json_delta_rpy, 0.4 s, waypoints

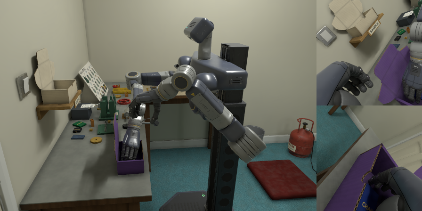R 404 178 820, 28 0 -96, -2 100 0, 96, tips 15 -9 124, 22 101 126, 4 103 125, -12 103 122, -27 99 105. L 336 332 1097, 19 -14 -97, -80 56 -24, 50, tips 15 -14 124, 21 -79 125, 4 -79 125, -12 -80 122, -28 -81 109. Base. Camera 358 1173 1466, -8 -93 -36, -100 9 0

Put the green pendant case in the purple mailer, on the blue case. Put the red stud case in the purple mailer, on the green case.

{"right": {"position": {"x": -0.2, "y": -0.2, "z": 34.1}, "thumb": {"thumb_x": -0.1, "thumb_y": -0.4, "thumb_z": 0.2}, "index": {"index_x": 0.0, "index_y": 1.0, "index_z": -0.1}, "middle": {"middle_x": 0.1, "middle_y": 0.2, "middle_z": 0.0}, "ring": {"ring_x": 0.1, "ring_y": 0.3, "ring_z": -0.1}, "little": {"little_x": -0.8, "little_y": 3.0, "little_z": -1.7}}, "left": {"thumb": {"thumb_x": 0.1, "thumb_y": -0.4, "thumb_z": 0.0}, "index": {"index_x": 0.0, "index_y": -0.2, "index_z": 0.0}, "ring": {"ring_x": 0.1, "ring_y": -0.5, "ring_z": -0.9}, "little": {"little_x": 0.0, "little_y": -0.2, "little_z": 0.0}}, "base": {"forward": -0.1, "left": 0.1, "turn_left": 0.0}}
